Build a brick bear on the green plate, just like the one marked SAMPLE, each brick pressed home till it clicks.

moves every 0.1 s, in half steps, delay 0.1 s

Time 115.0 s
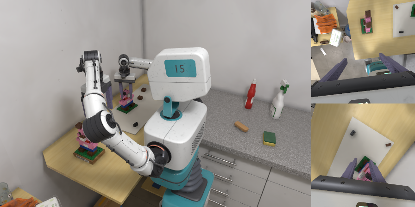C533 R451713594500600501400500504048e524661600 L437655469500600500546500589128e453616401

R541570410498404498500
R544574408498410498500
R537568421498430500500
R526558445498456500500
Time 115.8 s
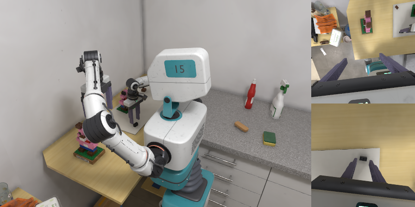C533 R464736566500600501437501422048e529672603 L437655469500600500546500589128e453616401

hold
hold
R498510502500502500500
R498520504e500500500
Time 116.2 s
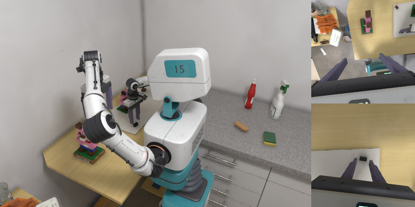C533 R464736566500600500437500422048e529672603 L437655469500600500546500589128e454616401

R500526502500502500500
R500526500
R500524500
R500516500500500500460
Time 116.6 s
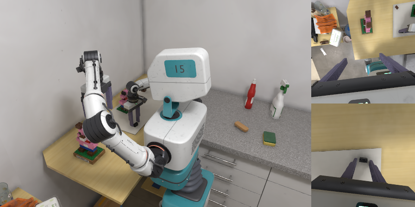C533 R464742567500600500436500423048e529673603 L437655469500600500546500589128e454616401

R500510500500500500460
R500506500500500502460
R500502500500500502463
hold
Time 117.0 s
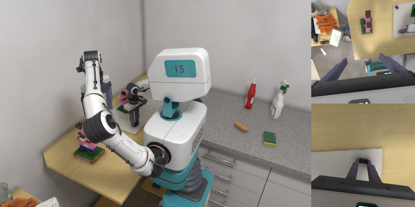C533 R464744567500600500436500423030e529674603 L437655469500600500546500589128e453616401

hold
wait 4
R500472500500506500500
R498438504500516500500
R495406518500536500500
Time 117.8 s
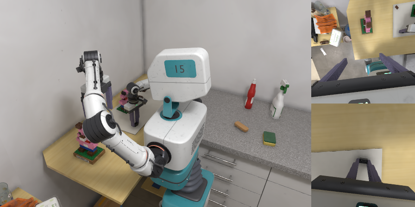C533 R464741567500600500435500424030e530673603 L437655469500600500546500589128e453616401

R493386534500554498500
R490386558500568498500e504452492
R483402581500578500500e506458492
R478426605500584500500e502472494
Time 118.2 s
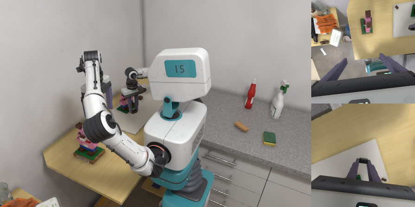C533 R462719574500600500411500454030e531665602 L437655469500600500546500589128e453616401

R475450621502584500500e492482494
R473470629502582500500e482484491
R473482631502578500500e472490489
R475490627504568500500
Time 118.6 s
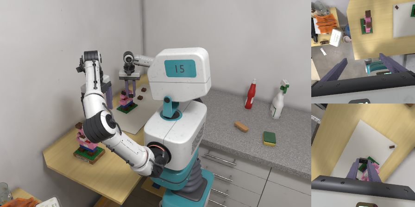C533 R457706599500600499401501516030e529660601 L437655469500600500546500589128e453616401

R475500619504556500500
R481520589504538500500
R490542552506518500500
R495538524504506500500
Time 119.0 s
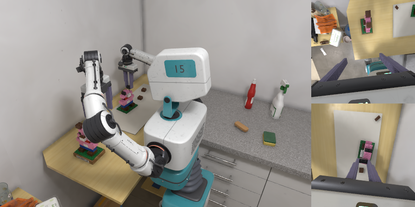C533 R452706623500600498417501556030e519659597 L437655469500600500546500589128e454616401

R498518508
hold
hold
R498502496
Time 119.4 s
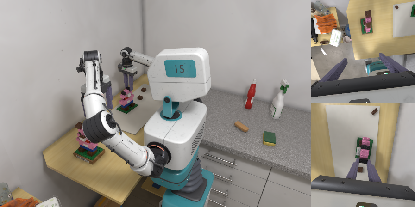C533 R451711626500600500419500558030e518661597 L437655469500600500546500589128e454616401

R496502494
R496504496
hold
R498506500
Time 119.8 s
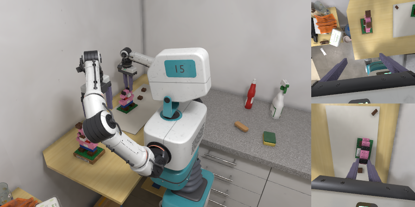C533 R451711625500600500419500558030e518661598 L437655469500600500546500589128e453616401

R500506500
R500508500
R500512500
R502520500500500498500
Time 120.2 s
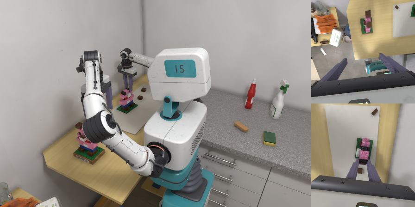C533 R451712625500600500419500558030e519662598 L437655469500600500546500589128e453616401

R502528502500500496500
R502526504
hold
hold
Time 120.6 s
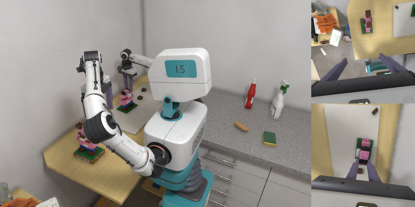C533 R451713625500600500419500558030e518663598 L438655468500600500546500589128e453616401

R500514502500500498500
R500502500500500500510
R500500500
hold
hold
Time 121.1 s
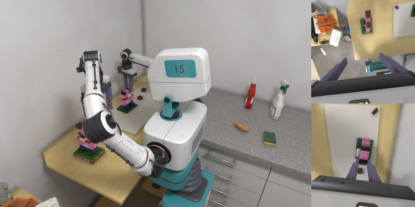C533 R451713625500600500419500558030e519662598 L437655469500600500546500589128e453616401

hold
hold
hold
hold
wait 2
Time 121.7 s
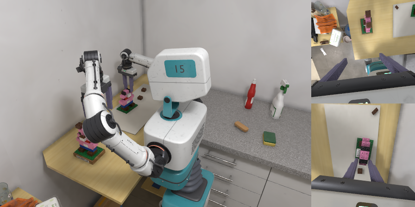C533 R451713625500600500419500558040e519662598 L437655469500600500546500589128e454616401

R500496500
R506472504500502500500
R518454513500504500507
R553472538500514502500
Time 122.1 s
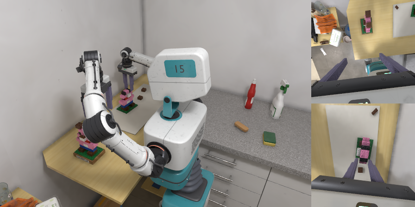C533 R452709626500600500419500559040e519661598 L437655469500600500546500589128e453616401

R592508564500526500500
R609534578500534500500
R609544576500538500500
R605548574500540500500
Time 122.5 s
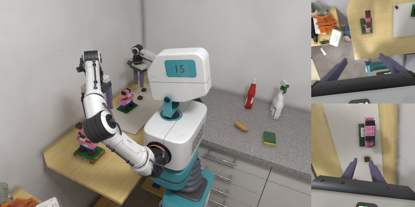C533 R471712640500600500433500574047e531663602 L437655469500600500546500589128e453616401

R605550574500542500500
R607552574500542500500
R607552574500540498500
R603552574500536498500e532512499
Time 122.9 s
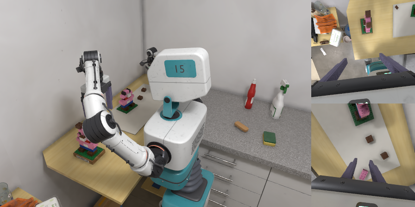C533 R495723656500600500460500592047e546669605 L437655469500600500546500589128e453616401

R597554570500532500500
R576548553502524500500
R553542536502514498500
R523524519
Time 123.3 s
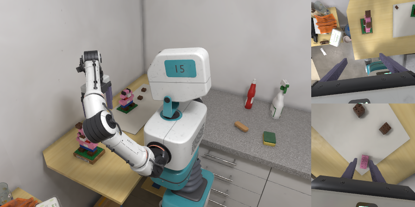C533 R514734670500600500480500598047e551673605 L437655469500600500546500589128e453616401

hold
hold
hold
R502510500
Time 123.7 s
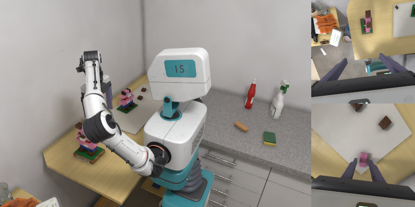C533 R515736671500600500481500598047e551674605 L437655469500600500546500589128e453616401

R502520500
R500526500
R498528500
R500522500
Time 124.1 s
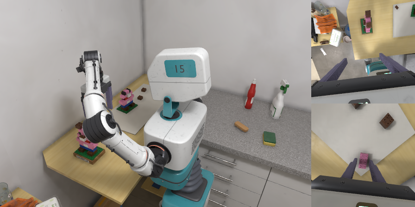C533 R515740671500600500481500598047e552675605 L437655469500600500546500589128e453616401

R502514500500500502460
R500510500500502502460
R500506500500500500460
hold
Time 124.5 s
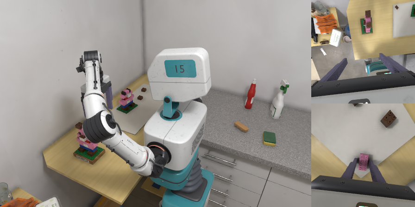C533 R516744671500600500482500598037e552676605 L437655469500600500546500589128e453616401

R500500500500500500469
hold
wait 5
R498472498500498500500
R490440492500494500500
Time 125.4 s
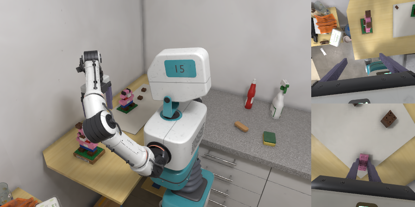C533 R516743671500600500481500598030e552677605 L437655469500600500546500589128e453616401

R465416475500486500500
R440408456500478500500
R418418441500472498500
R407434430498470498500
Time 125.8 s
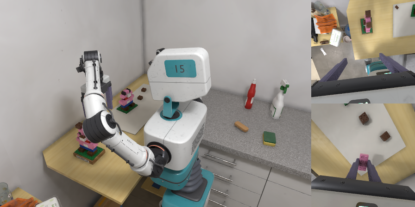C533 R506725664499600501469499595030e552671605 L437655469500600500546500589128e453616401

R399448424498466500500
R397456422498464500500
R397458422500466500500
R395458422500466502500e440472490
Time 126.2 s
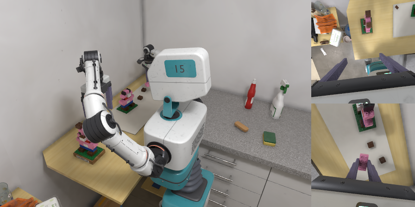C533 R484713648501600500445500584030e544666604 L437655469500600500546500589128e453616401

R395460422498466502500e431468483
R397462424498468500500
R395468424500470500500
R399478426500474502500
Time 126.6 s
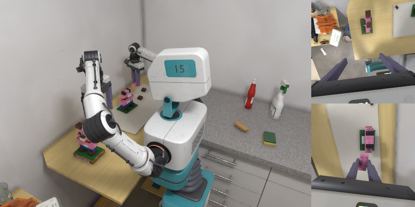C533 R461705630500600500426500568030e528660601 L437655469500600500546500589128e453616401

R424500443500482502500
R453520464500490502500
R479520485
R494508496
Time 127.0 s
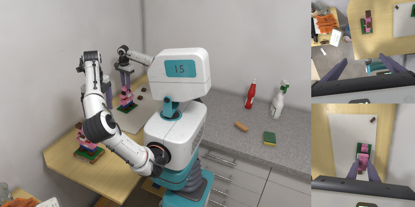C533 R447706619500600500419500558030e515659595 L437655469500600500546500589128e453616401

hold
hold
R500500502
hold
R500502500
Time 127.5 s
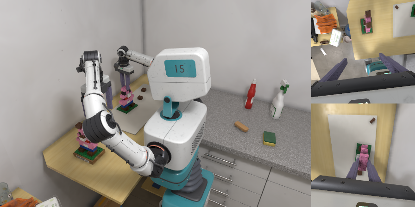C533 R446706619499600500419499558030e515659595 L437655469500600500546500589128e453616401

R500504500
R500506500
R500508500
R502508500
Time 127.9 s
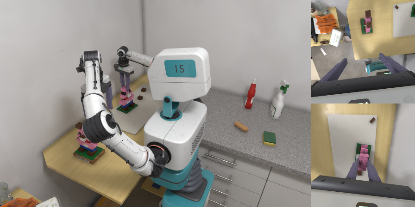C533 R446707619499600500419499558030e515659596 L437655469500600500546500589128e453616401

R502510500
R502522502498498498500
R504542504496498494500
R504552506496500492500
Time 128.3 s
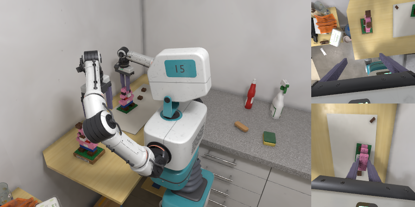C533 R446708619499600500419499558030e516660596 L437655469500600500546500589128e453616401

hold
hold
hold
hold
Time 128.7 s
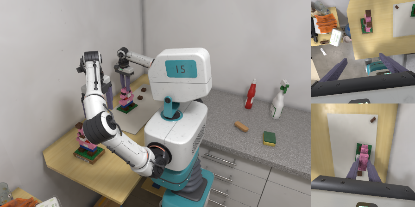C533 R446709619500600499419500558030e514661596 L438655468500600501546500589128e453616401

R502524504500500498500
R500504500500500500510
R500500500
hold
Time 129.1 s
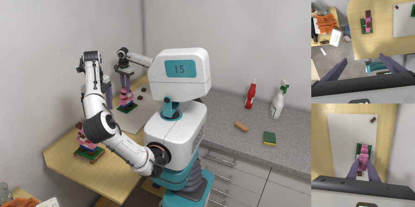C533 R446709619500600499419500558030e515661596 L437655469500600500546500589128e453616401

hold
hold
hold
R500496500
R498474498
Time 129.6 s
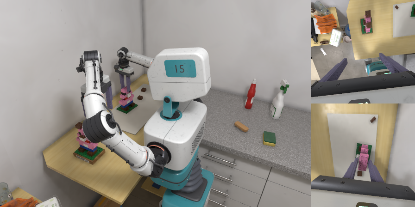C533 R446709619500600499419500558040e515660596 L437655469500600500546500589128e453616401

R490454490502496500507
R464460459502484500500
R433480427500472500500
R417504411500462500500
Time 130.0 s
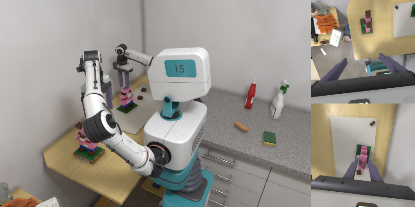C533 R443701615500600500416500554040e511657593 L437655469500600500546500589128e453616401

R417520409500456500500
R419536411500452500500
R423550415500450500500
R433572425500452500500
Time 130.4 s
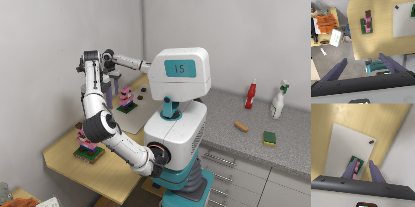C533 R425705595500600500403500524047e496658582 L437655469500600500546500589128e453616401

R444590440500454500500
R462606458500456502500
R475610473500462502500
R486594487500474502500
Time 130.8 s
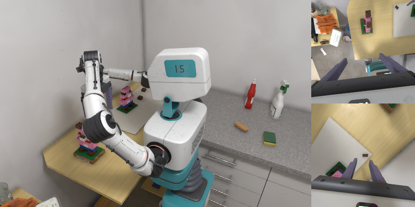C533 R413724582501600500401501488047e487667575 L437655469500600500546500589128e454616401

R494568494500486500500
R500534500500494500500
R500510500
hold
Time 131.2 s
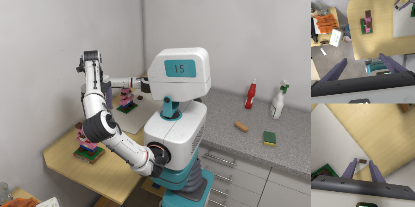C533 R411739580501600500403501475047e486675576 L437655469500600500546500589128e453616401

hold
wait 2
R500498502
hold
hold
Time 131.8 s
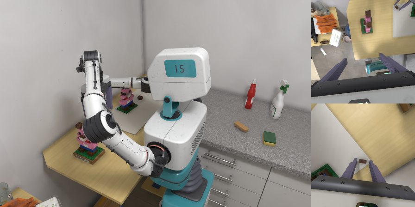C533 R411739580500600500403500475047e486675576 L437655469500600500546500589128e453616401

hold
R500508500
R500514500
R502520500
R502522500
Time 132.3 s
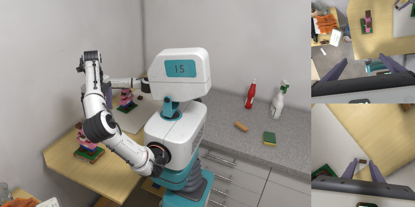C533 R411741580500600500403500475047e486675576 L437655469500600500546500589128e453616401

R500518500
R498512500
R500506500
hold
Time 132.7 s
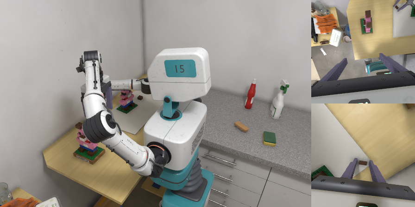C533 R411744580500600500403500475047e486677576 L437655469500600500546500589128e453616401

R500500500
R500500500500500500460
R500500500500500500460
R500500500500500500460
hold
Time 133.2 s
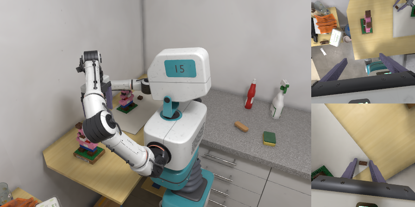C533 R412745580500600500403500475047e487677576 L437655469500600500546500589128e453616401

R500500500500500500460
R500500500500500500490
R500500500500500500490
R500500500500500500490
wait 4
R500468500500498500500
R502432502500492500500e500460496
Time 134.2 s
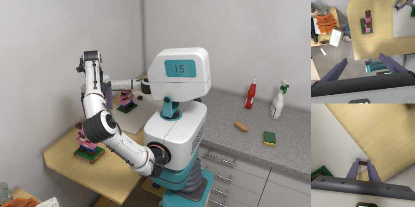C533 R412745580500600500403500475031e487677576 L437655469500600500546500589128e453616401

R508394506500482500500
R519374515498474500500
R537370529498466500500
R554380544500462498500
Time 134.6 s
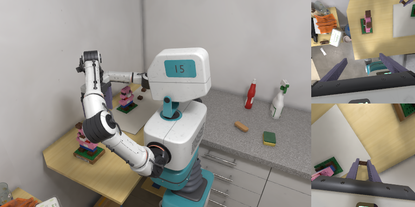C533 R413724582500600500407500463031e488666576 L437655469500600500546500589128e453616401

R576404561500460498500
R591430574500458498500
R603458584500460500500
R609482588500464498500
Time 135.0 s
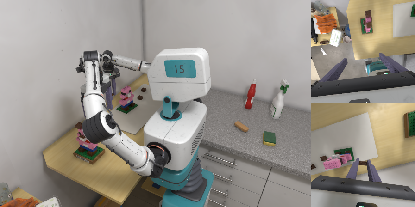C533 R429702594500600500423500436031e500657585 L437655469500600500546500589128e453616401

R605510584500468498500
R589532573500476498500
R552554544500486498500
R516564513
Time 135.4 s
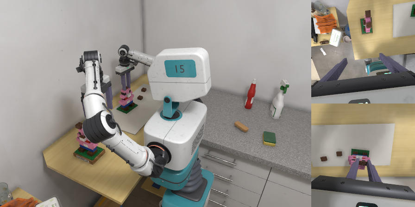C533 R451703613500600500440500420031e521660598 L437655469500600500546500589128e453616401

R500544500
hold
R500500500
hold
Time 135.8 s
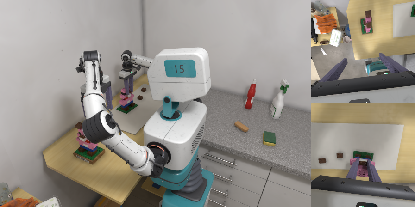C533 R453712615500600500442501419031e524664600 L437655469500600500546500589128e453616401

hold
R496500502
R494502504
R494504502
